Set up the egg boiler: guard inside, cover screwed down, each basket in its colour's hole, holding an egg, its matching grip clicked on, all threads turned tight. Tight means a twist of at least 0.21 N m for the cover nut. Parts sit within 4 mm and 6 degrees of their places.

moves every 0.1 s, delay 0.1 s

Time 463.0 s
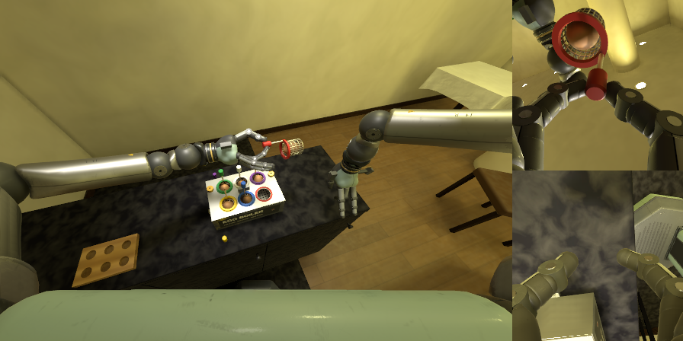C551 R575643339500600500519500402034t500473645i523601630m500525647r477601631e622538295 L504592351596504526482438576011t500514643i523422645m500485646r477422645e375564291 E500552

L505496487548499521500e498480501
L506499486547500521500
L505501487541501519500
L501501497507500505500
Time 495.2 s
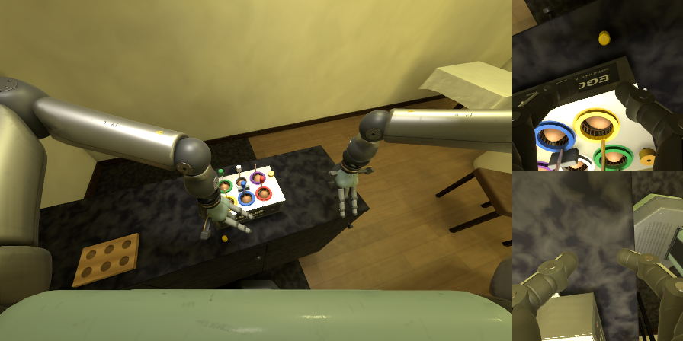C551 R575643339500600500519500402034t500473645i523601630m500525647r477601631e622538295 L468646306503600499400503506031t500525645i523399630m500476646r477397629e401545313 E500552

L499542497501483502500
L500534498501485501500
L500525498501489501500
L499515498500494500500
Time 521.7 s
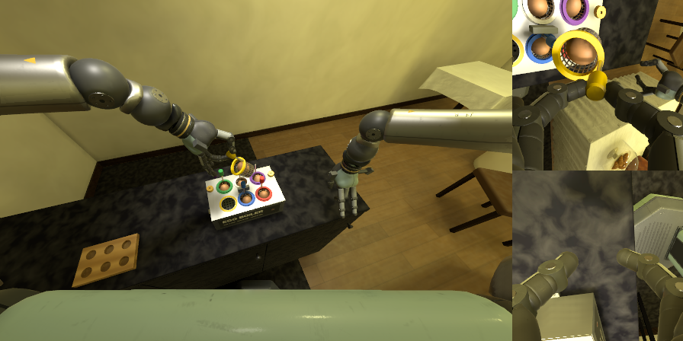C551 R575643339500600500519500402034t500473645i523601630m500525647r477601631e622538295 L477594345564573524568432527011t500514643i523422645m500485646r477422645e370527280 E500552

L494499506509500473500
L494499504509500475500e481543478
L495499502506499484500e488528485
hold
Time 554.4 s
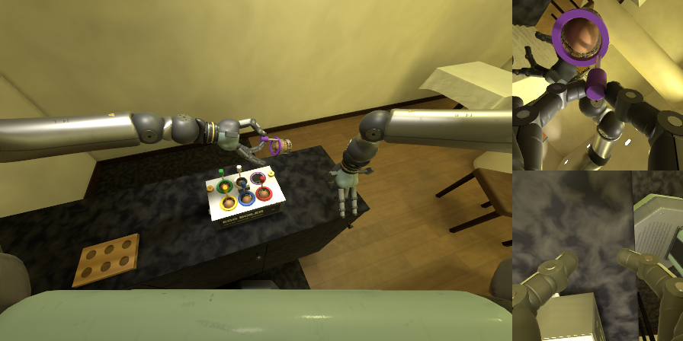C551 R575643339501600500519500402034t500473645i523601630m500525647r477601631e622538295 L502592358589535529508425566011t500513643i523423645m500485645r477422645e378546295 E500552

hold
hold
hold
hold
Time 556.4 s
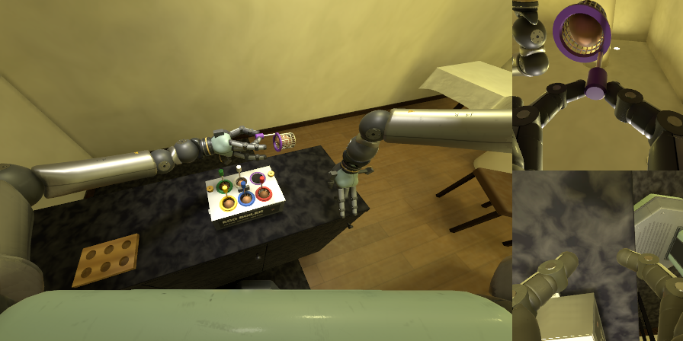C551 R574643339500600500519500402034t500473645i523601630m500525647r477601631e622538294 L498596364596492525477519595011t500513643i523423645m500485645r477422645e378573292 E500552

L500512502456502491500
L500502499492500500500
L500492496530499509500
L501487494547498514500
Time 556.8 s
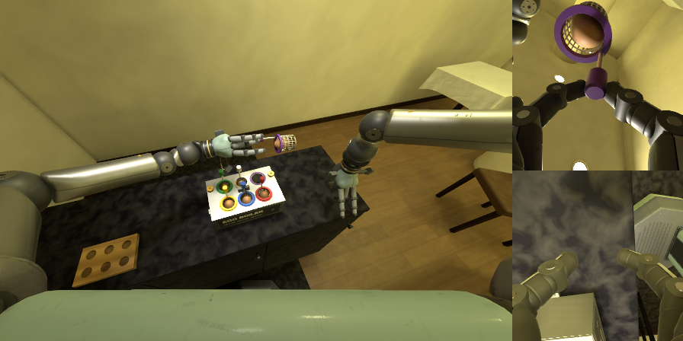C551 R575643339500600500519500402034t500473645i523601630m500525647r477601631e622538295 L498597365596495526477533592011t500513643i523423645m500485645r477422645e378574292 E500552

L502488491550498517500e497477504
L503490489549499518500e495472503
L503491487549499519500
L505494486549499520500
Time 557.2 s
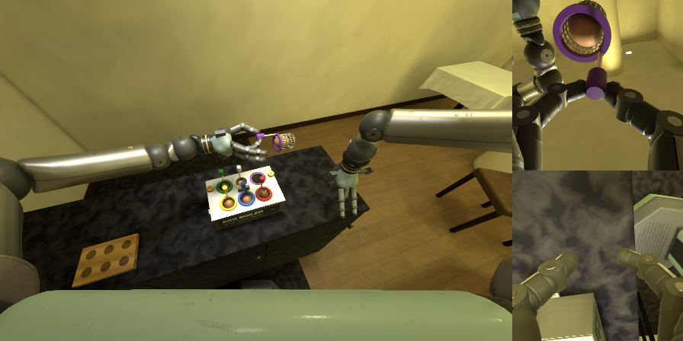C551 R574643339500600500519500402034t500473645i523601630m500525647r477601631e622538295 L499593361596503527478455587011t500513643i523423645m500485645r477422645e376563292 E500552

L506497485548500520500
L505500485549501521500e498481500
L505503486548501520500e500485501
L505505486549501519500e500490501
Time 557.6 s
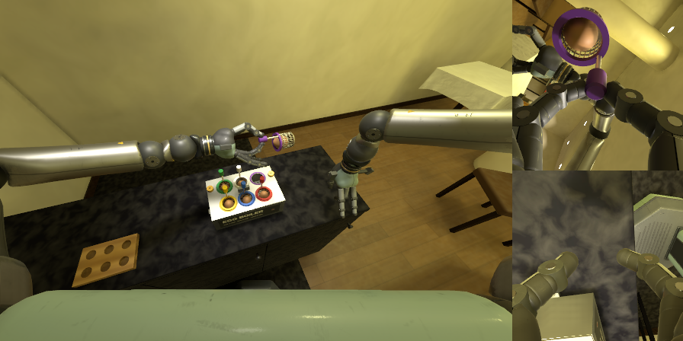C551 R575643339500600500519500402034t500473645i523601630m500525647r477601631e622538295 L502592355594513532502406533011t500513643i523423645m500485645r477422645e375555292 E500552

L504508487549502517500e502496502
L503510489551502516500e503503503
L501511492544501513500e504508503
L500503497509500503500e501501501
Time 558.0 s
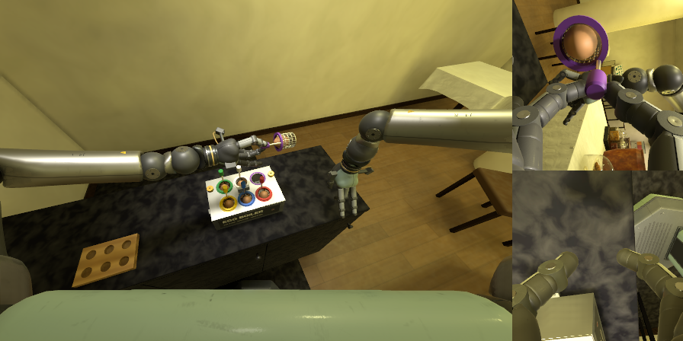C551 R574643339500600500519500402034t500473645i523601630m500525647r477601631e622538295 L503597351591511539527411464011t500514643i523423645m500485645r477422645e375556293 E500552

L499493503474500492500
L497490507458499487500
L496492508455498485500
L496494509456498484500e500500501
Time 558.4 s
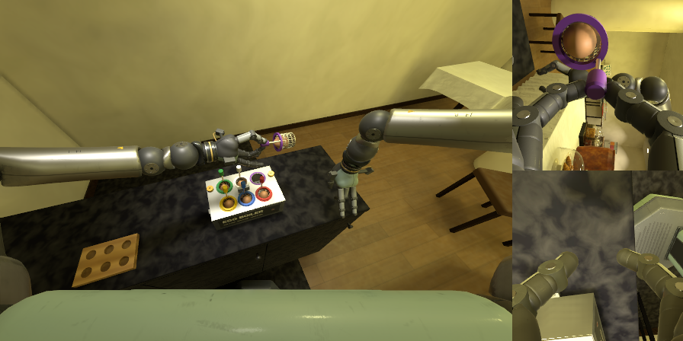C551 R574643339500600500519500402034t500473645i523601630m500525647r477601631e622538295 L502593354593514534510401514011t500514643i523423645m500485645r477422645e374555292 E500552

L495496510456498483500e504503503
L495498511457499482500
L495501511457499481500
L495503511457500481500
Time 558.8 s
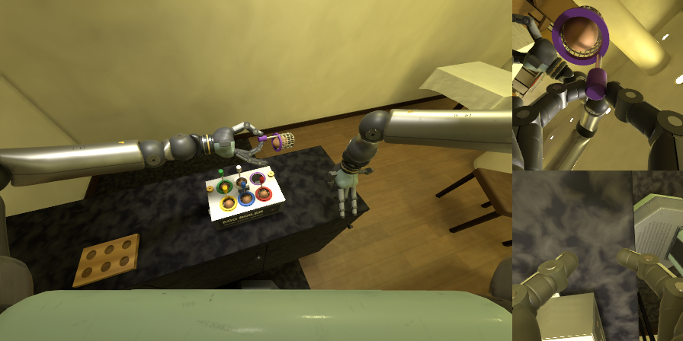C551 R575644339500600500519500402034t500473645i523601630m500525647r477601631e622538295 L500593359596508528485433572011t500514643i523423645m500485645r477422645e375560292 E500552

L495504510457500482500
L495507509456500482500e506518503
L496509508456501483500
L498511506455501485500
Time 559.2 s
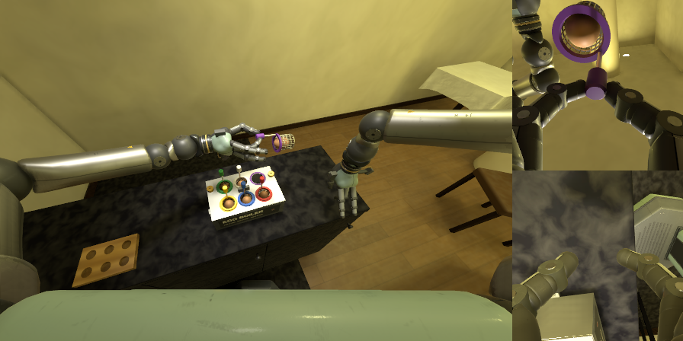C551 R575643339501600500519500402034t500473645i523601630m500525647r477601631e622538295 L498595363597499525475497597011t500513643i523423645m500485645r477422645e377568293 E500552

L498512504455500487500
L499512502454499488500
L499513500453499488500e502512498
L500513498454498489500
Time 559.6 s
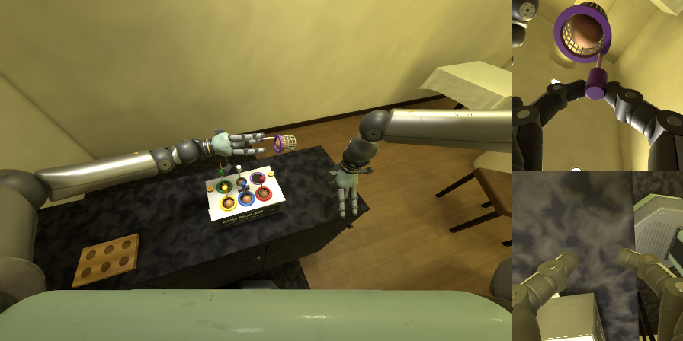C551 R575643339500600500519500402034t500473645i523601630m500525647r477601631e622538295 L498600365596498527480564574011t500513643i523423645m500485645r477422645e378575291 E500552

L500513495454498489500
L500511493454497488500
L501511491454496488500e497509492
L502509489456496487500e498508493
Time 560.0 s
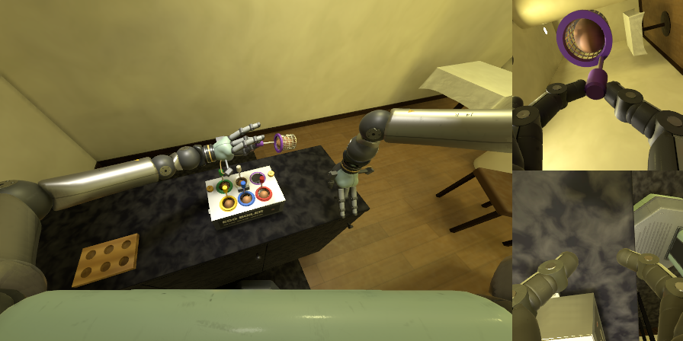C551 R575643339500600500519500402034t500473645i523601630m500525647r477601631e622538295 L498605363595501533494599513011t500513643i523423645m500485645r477422645e377580287 E500552

L503507488456495485500e497510491
L503505487456495484500
L504503488460496484500
L502502492475497490500
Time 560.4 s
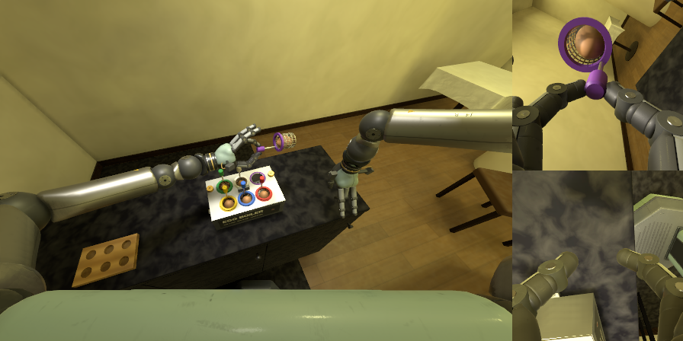C551 R575643339500600500519500402034t500473645i523601630m500525647r477601631e622538295 L499607359593502538516589457011t500513643i523423645m500485645r477422645e376583284 E500552

L500501496492499497500
hold
hold
L500500499
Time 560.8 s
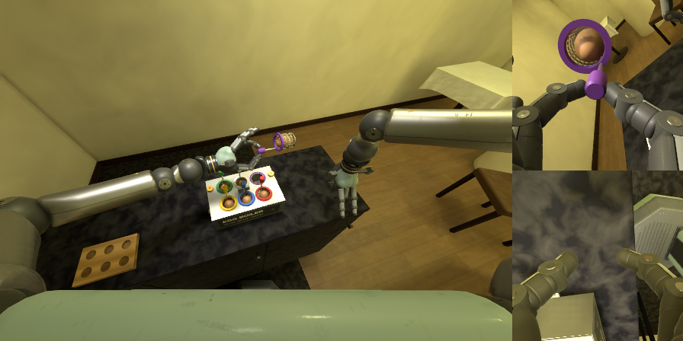C551 R575643339500600500519500402034t500473645i523601630m500525647r477601631e622538295 L499608358592502539522580445011t500513643i523423645m500485645r477422645e376585282 E500552

hold
L501500499
hold
hold
Lt500471484m500547465
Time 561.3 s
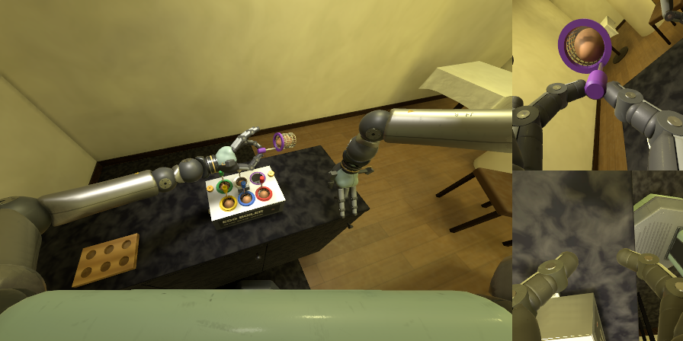C551 R575643339500600500519500402034t500473645i523601630m500525647r477601631e622538295 L500608358592502539521581445011t500513643i523423645m500485645r477422645e376585283 E500552

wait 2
L497499498497500509500
L495497497493500520500
L494495498491500525500
L494497498491501526500e502459520
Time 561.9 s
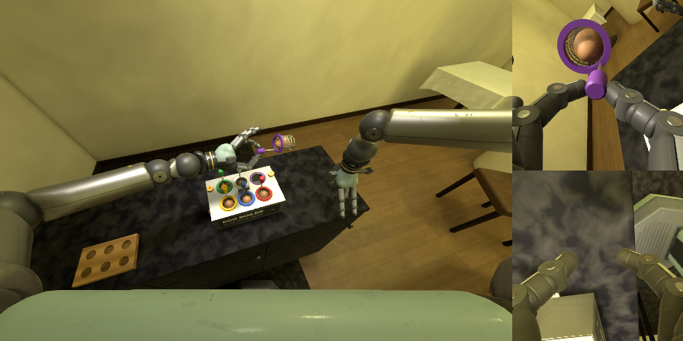C551 R575643339501600500519500402034t500473645i523601630m500525647r477601631e622538295 L499607357590523538506579439011t500514643i523423645m500485645r477422645e374575285 E500552

L494496500491501527500
L494495502491500528500
L495494502490500528500
L496494503490500527500
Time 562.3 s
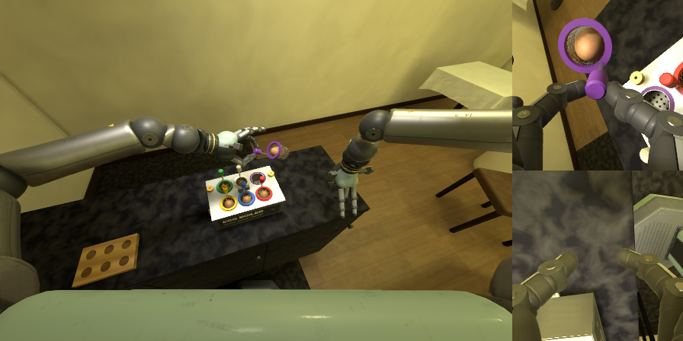C551 R575643339501600500519500402034t500473645i523601630m500525647r477601631e622538295 L496606358573561532476566429011t500514643i523423645m500485645r477422645e380558298 E500552

L496493503491500528500
L497494502491500526500
L499495500494500516500
L500499498498500506500
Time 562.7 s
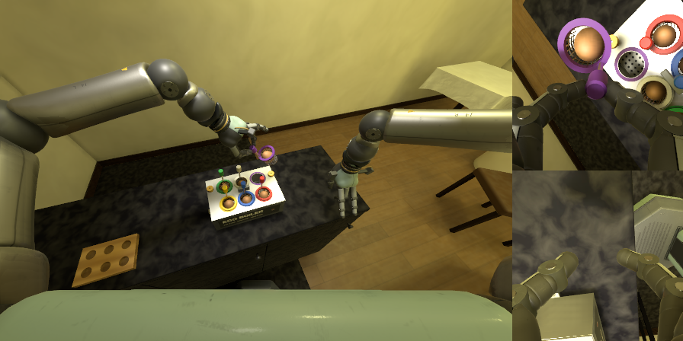C551 R574643339500600500519500402034t500473645i523601630m500525647r477601631e621538294 L493603359545587522456542421011t500514643i523423645m500485645r477422645e397543310 E500552

hold
hold
hold
hold
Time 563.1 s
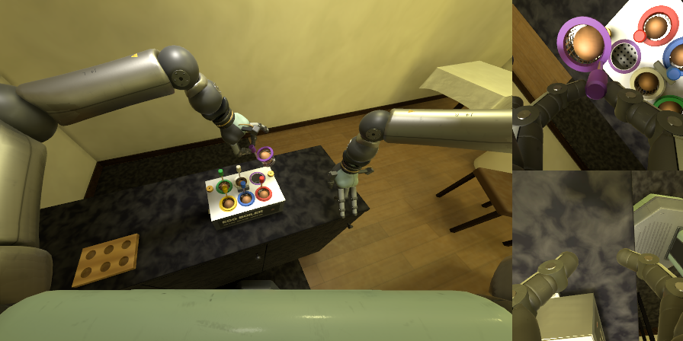C551 R574643339500600500519500402034t500473645i523601630m500525647r477601631e622538295 L493603359542588521455540420011t500514643i523423645m500485645r477422645e398542310 E500552

hold
L500501499
hold
hold
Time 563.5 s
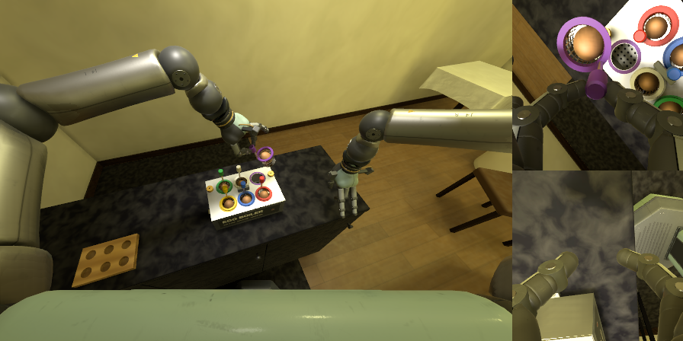C551 R574643339500600500519500402034t500473645i523601630m500525647r477601631e621538294 L493603359542588521455540420011t500514643i523423645m500485645r477422645e397542310 E500552

hold
L499498500496501506500e518484507
L499496502492501512500e535470512
L500495502493500514500e539465510
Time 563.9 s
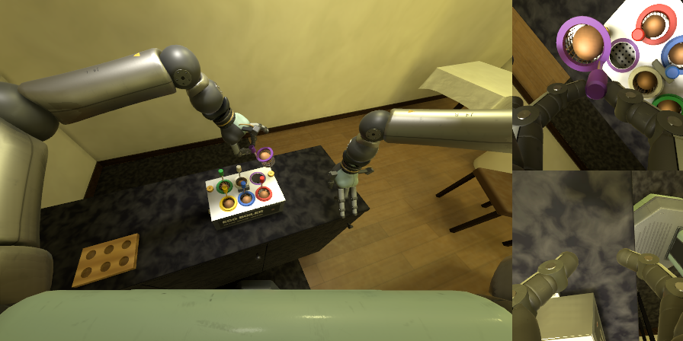C551 R575643339501600500519500402034t500473645i523601630m500525647r477601631e622538295 L493603360537591517452534419011t500514643i523423645m500485645r477422645e405536313 E500552

L500496501495500514500e540466507
L500495501496500512500e537469504
L498496500497500510500e532474501
L498498500498500508500e527481500
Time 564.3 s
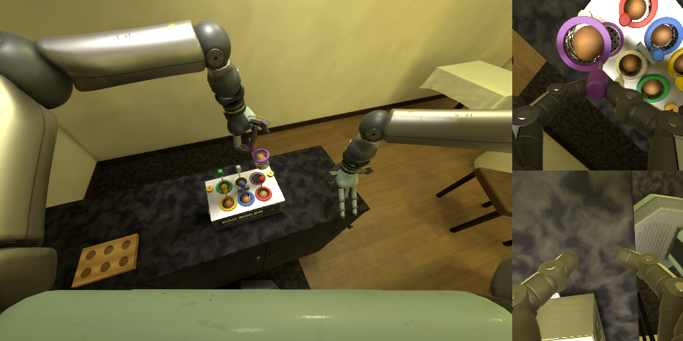C551 R574643339500600500519500402034t500473645i523601630m500525647r477601631e621538294 L493601361519598508447517417011t500514643i523423645m500485645r477422645e418523314 E500552

L498499500498501506500e523484499
L498501501498505504500e519486498
L498504503499512503500e517488498
L498510507500526502500e516494500
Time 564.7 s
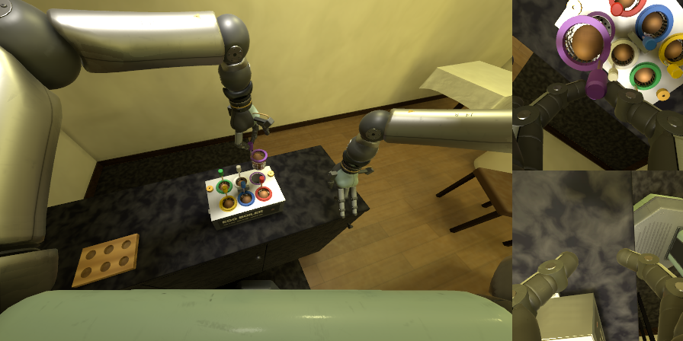C551 R574643339500600500519500402034t500473645i523601630m500525647r477601631e621538294 L492601361510599505441510420011t500514643i523423645m500485645r477422645e427517314 E500552

L499516510500539500500e517499502
L500519511500545499500e520506505
L502519511500547499500
L505519510500546500500
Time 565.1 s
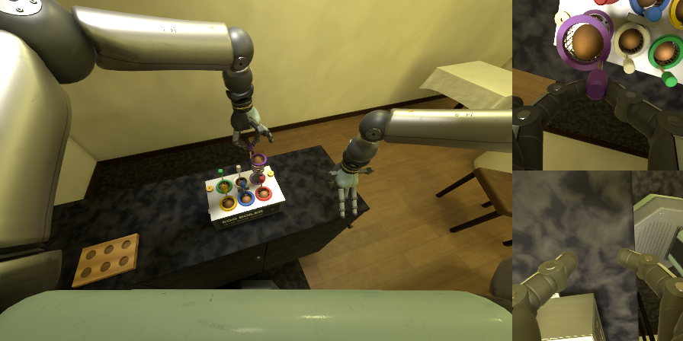C551 R574643339500600500519500402034t500473645i523601630m500525647r477601631e621538294 L493607366510599498406509466011t500514643i523423645m500485645r477422645e435518315 E500552

L507519509501547500500
L509519507501546499500
L509518505500544499500
L506514502500531500500
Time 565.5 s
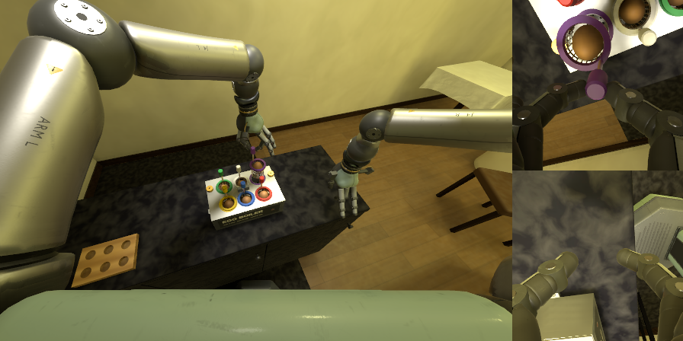C551 R574643339500600500519500402034t500473645i523601630m500525647r477601631e621537294 L496616370507599492407509535011t500514643i523423645m500485645r477422645e449521316 E500552

L502508500501516500500
L499504499501507499500
hold
L498500498500500500500
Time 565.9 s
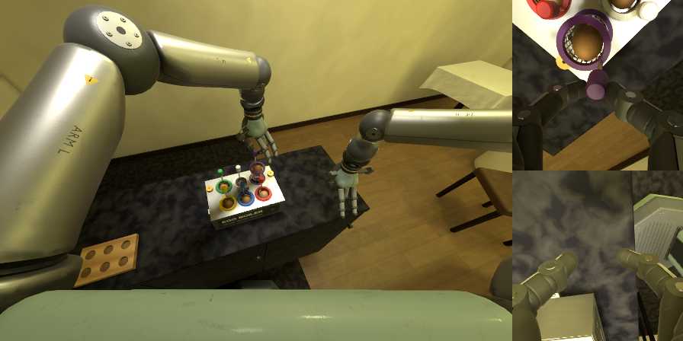C551 R574643339500600500519500402034t500473645i523601630m500525647r477601631e621537294 L498619371505600491418509556011t500514643i523423645m500485645r477422645e451522316 E500552

hold
hold
hold
hold
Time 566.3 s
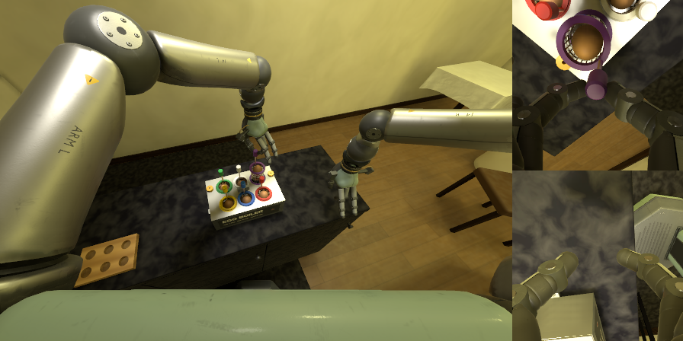C551 R574643339500600500519500402034t500473645i523601630m500525647r477601631e621537294 L498619371505600491417509556011t500514643i523423645m500485645r477422645e451522316 E500552

hold
L497500498
hold
hold
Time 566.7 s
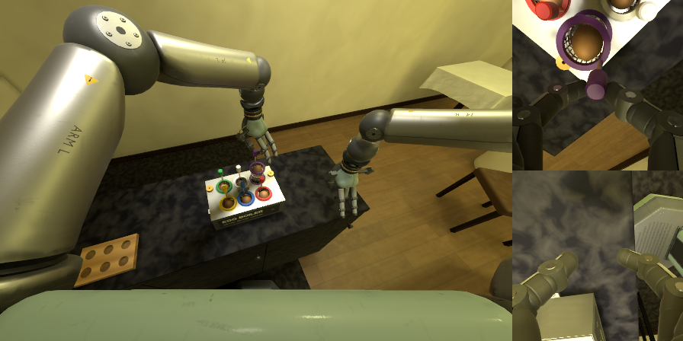C551 R574643339500600500519500402034t500473645i523601630m500525647r477601631e621537294 L498619371505600491417509556011t500514643i523423645m500485645r477422645e451522316 E500552

hold
L500495499499504499500e505504501
L501490500498509498500e508503500
L504483500499518499500e517497496
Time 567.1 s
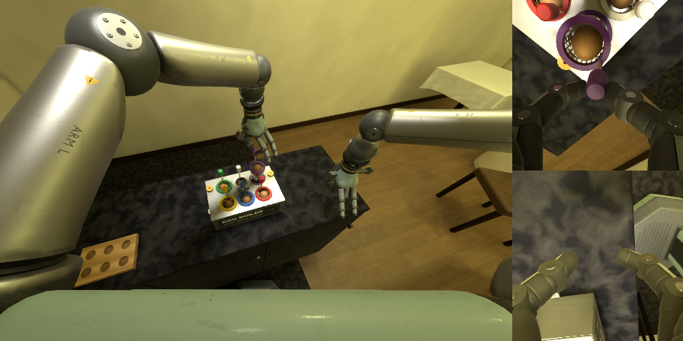C551 R574643339500600500519500402034t500473645i523601630m500525647r477601631e621538294 L498617371506599490421511561011t500514643i523423645m500485645r477422645e452522316 E500552

L506477500500526500500e525494493
L507475498500529500500e528492491
L508474497500530500500e528488488
L507475496500531500500e526485486
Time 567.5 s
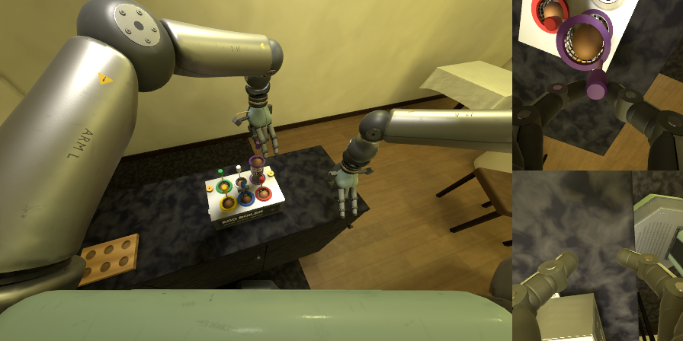C551 R574643339500600500519500402034t500473645i523601630m500525647r477601631e621538294 L502606372501599488453511588011t500514643i523423645m500485645r477422645e461518312 E500552

L505476495500529498500
L500485494503517491500
L496494493507505482500
L494495493509501476500
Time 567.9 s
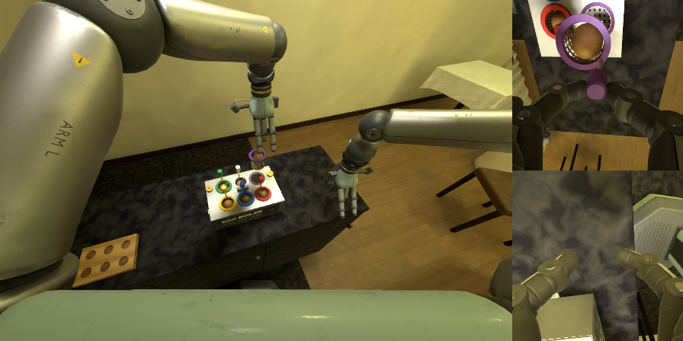C551 R574643339500600500519500402034t500473645i523601630m500525647r477601631e620538295 L503599370511599493481509598011t500514643i523423645m500485645r477422645e448510311 E500552

L493495493509500472500
L495495492510500471500
L497495491510500471500e421526491
L497495490509500471500e428533486
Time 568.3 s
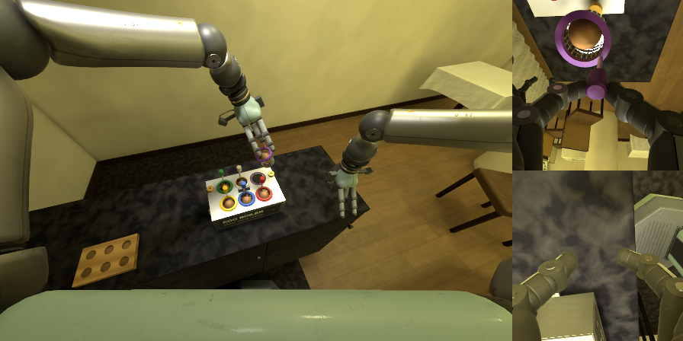C551 R575643339501600500520500402034t500473645i523601630m500525647r477601631e622538294 L503597368550586508483500599011t500514643i523423645m500485645r477422645e412517309 E500552

L496496490509500471500e434540483
L494498491510500471500e444545482
L493499492510500471500e454546481
L493500493509500471500e463546481
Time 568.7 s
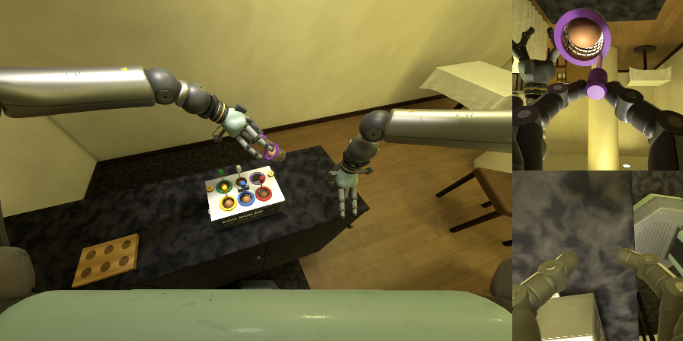C551 R575643339500600500519500402034t500473645i523601630m500525647r477601631e622538295 L501594365581556519482493598011t500514643i523423645m500485645r477422645e386535301 E500552

L493500494509500471500
L495500496507500479500
L498500498503500492500
L503500500498500506500
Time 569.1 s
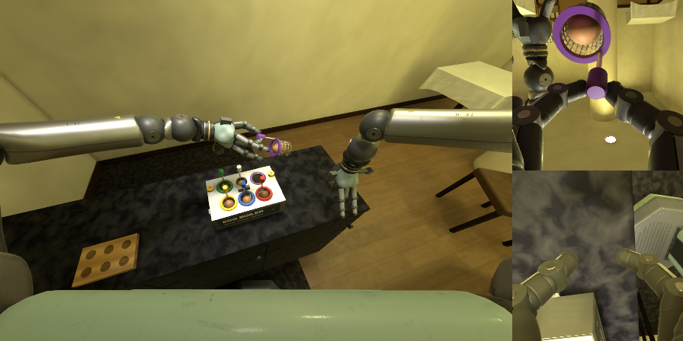C551 R575643339501600500519500402034t500473645i523601630m500525647r477601631e622538294 L499594364593529524479488597011t500514643i523423645m500486645r477422645e379549296 E500552

L507501501493501518500
L507501503491500526500
L506501505491500528500
L505502506490500528500e548452521
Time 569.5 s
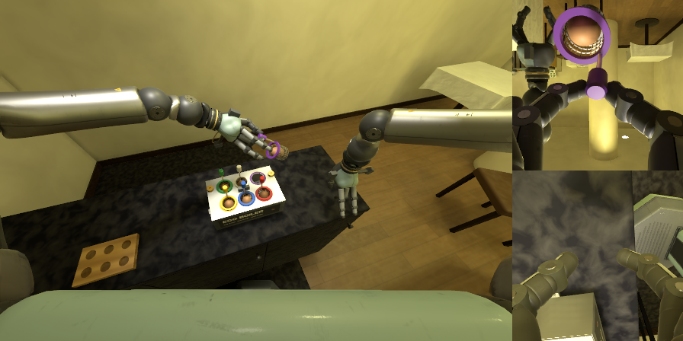C551 R575643339501600500519500402034t500473645i523601630m500525647r477601631e622538295 L502595365578560518482494598011t500514643i523423645m500486645r477422645e389533303 E500552

L505503506490500528500e559453521
L504503506490500529500
L504505506490500529500
L504503504493499523500
